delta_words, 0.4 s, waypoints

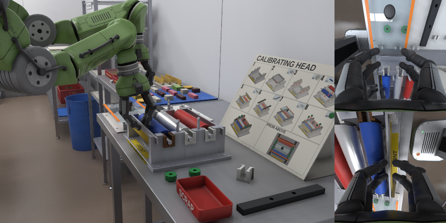R -79 300 952, 18 98 7, -91 19 -36, 9, tips 19 -13 147, 18 12 147, -18 12 147, -18 -13 147. L -109 239 1178, 1 100 0, 93 -1 37, 46, tips 19 31 147, 18 -31 146, -18 -31 146, -18 31 146. Base. Camera 381, 0 27 96, 100 0 0

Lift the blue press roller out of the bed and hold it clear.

R down 1 close 9t500508497i500488496m500488496r500509496 L right 0t500500500i500500500m500500500r500500500 B500500500
